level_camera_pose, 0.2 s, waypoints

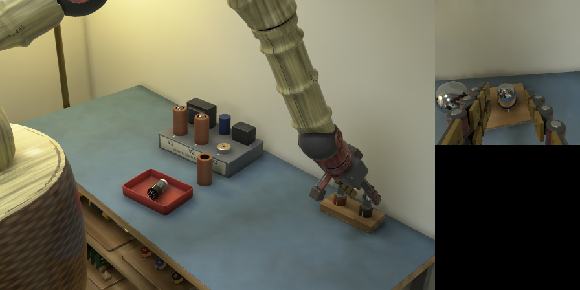R 349 765 1143, 51 74 44, 65 1 -76, 47. Camera 1658, 1 49 87, 100 -1 0
R587691536551574544565501424047

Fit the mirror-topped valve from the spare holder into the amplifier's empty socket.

R592698540551574544565500424047
